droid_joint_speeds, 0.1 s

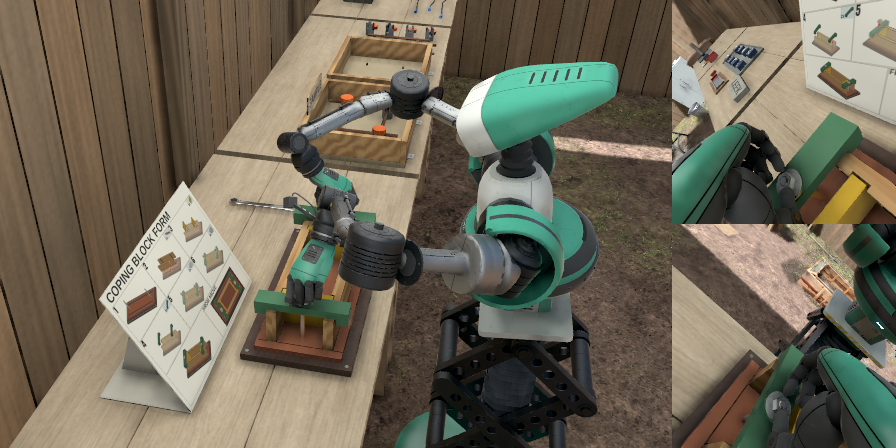R joints 109 34 -108 84 126 -108 -137, 435 -164 131, 0 0 -100, -99 -12 0, 9, tips 17 29 107, 18 64 108, 7 44 74, -10 40 66, -21 39 60. L joints 122 37 -116 118 83 -104 147, 437 180 132, 1 1 -100, -31 -95 -1, 9, tips 17 -29 107, 18 -63 108, 7 -43 74, -10 -40 66, -22 -39 60. Torso joints 249. Base. Camera 156 1352 1148, 15 -81 -56, -98 -20 3

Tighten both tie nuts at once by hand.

[-0.04, 0.06, 0.03, -0.05, 0.10, 0.12, 0.29, 0.89, 0.000, 0.000, 0.000, 0.001, -0.010, 0.000, 0.000, 0.000, 0.000, 0.000, 0.000, 0.000, 0.000, 0.000, 0.000, 0.03, 0.09, -0.01, 0.14, -0.18, 0.11, -0.24, 0.91, 0.000, 0.016, -0.009, 0.002, 0.011, 0.000, 0.000, 0.000, 0.000, 0.000, 0.000, 0.000, 0.000, 0.000, 0.000, 0.000, 0.000, 0.000, 0.00]
